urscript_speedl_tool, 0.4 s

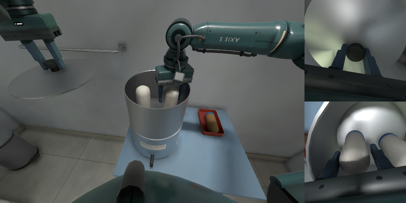R 68 278 323, 0 100 0, -98 0 -18, 65. L -299 151 329, 1 100 0, -99 1 -13, 35. Base. Camera 1252, 0 68 74, 100 0 0

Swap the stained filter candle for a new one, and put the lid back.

speedl(in_tool([0.000, 0.000, 0.000, 0.00, 0.00, -0.90]), a=5) # right
rq_move(147) # right
speedl(in_tool([0.000, 0.000, 0.000, 0.00, 0.00, 0.00]), a=5) # left
rq_move(255) # left
set_base([0.000, 0.000, 0.000])
